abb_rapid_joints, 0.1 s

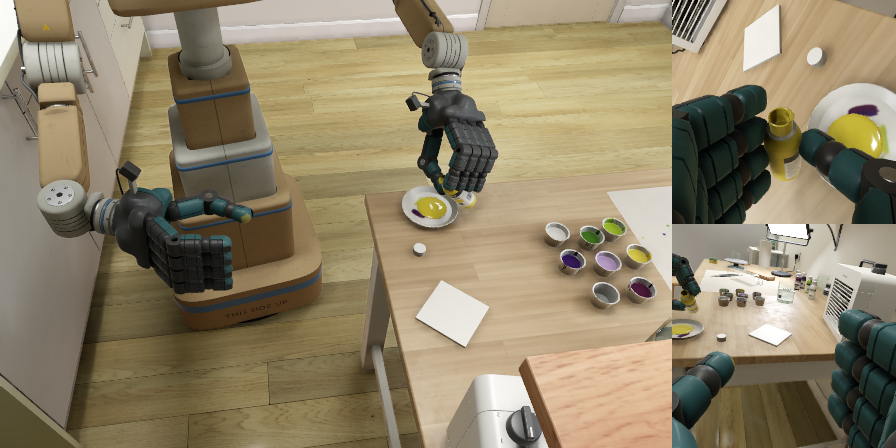R joints 21 9 65 97 -62 -11, 624 -35 170, 43 90 -8, 90 -42 13, 89, tips 0 -59 181, 43 56 183, 14 56 183, -14 56 183, -43 56 183. L joints -8 38 98 50 -37 19, 539 422 92, 78 -17 -61, -61 -45 -65, 25, tips 0 26 179, 43 -25 183, 14 -25 183, -14 -25 183, -43 -25 183. Torso joints 574. Camera 1164 -28 818, -61 20 -76, 29 96 2
T_ROB_R: MoveAbsJ [21.4,8.6,64.8,97.0,-61.9,-11.2], vmax, fine, tool0;
T_ROB_R: g_MoveTo 89.0;
T_ROB_R: Set_thumb [0.0,-58.8,180.6];
T_ROB_R: Set_index [42.7,56.0,183.4];
T_ROB_R: Set_middle [14.2,56.0,183.4];
T_ROB_R: Set_ring [-14.2,56.0,183.4];
T_ROB_R: Set_little [-42.7,56.0,183.4];
T_ROB_L: MoveAbsJ [-7.9,38.3,98.5,50.4,-36.8,19.2], vmax, fine, tool0;
T_ROB_L: g_MoveTo 24.7;
T_ROB_L: Set_thumb [0.0,25.7,178.7];
T_ROB_L: Set_index [42.7,-24.7,183.3];
T_ROB_L: Set_middle [14.2,-24.8,183.4];
T_ROB_L: Set_ring [-14.2,-24.7,183.3];
T_ROB_L: Set_little [-42.7,-24.7,183.3];
Set_torso [573.8];

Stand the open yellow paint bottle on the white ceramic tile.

T_ROB_R: MoveAbsJ [21.5,8.7,64.8,97.1,-62.0,-11.2], vmax, fine, tool0;
T_ROB_R: g_MoveTo 90.0;
T_ROB_R: Set_thumb [0.0,-59.6,179.8];
T_ROB_R: Set_index [42.7,56.4,183.4];
T_ROB_R: Set_middle [14.2,56.4,183.4];
T_ROB_R: Set_ring [-14.2,56.4,183.4];
T_ROB_R: Set_little [-42.7,56.4,183.4];
T_ROB_L: MoveAbsJ [-3.3,37.6,96.1,55.3,-35.8,33.9], vmax, fine, tool0;
T_ROB_L: g_MoveTo 10.1;
T_ROB_L: Set_thumb [0.0,1.9,168.8];
T_ROB_L: Set_index [42.7,-14.0,179.6];
T_ROB_L: Set_middle [14.2,-14.1,179.6];
T_ROB_L: Set_ring [-14.2,-14.0,179.6];
T_ROB_L: Set_little [-42.7,-14.0,179.6];
